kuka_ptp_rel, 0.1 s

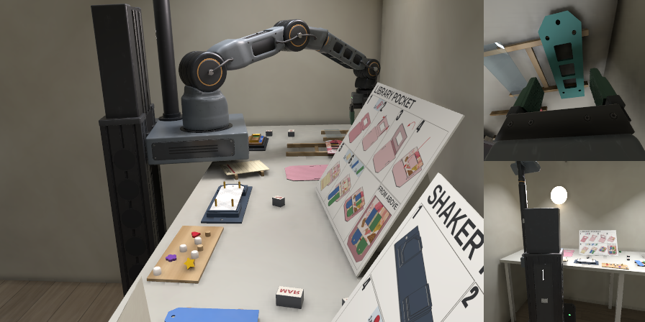R joints -24 68 50 1 62 -58, 624 254 59, 0 1 -100, 99 -15 0, 80. Torso joints 525. Base. Camera 120 -1320 401, 3 96 -28, 100 -5 -5

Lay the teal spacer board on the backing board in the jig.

PTP_REL {A1 0.02, A2 0.44, A3 -0.60, A4 0.00, A5 0.16, A6 -0.02}
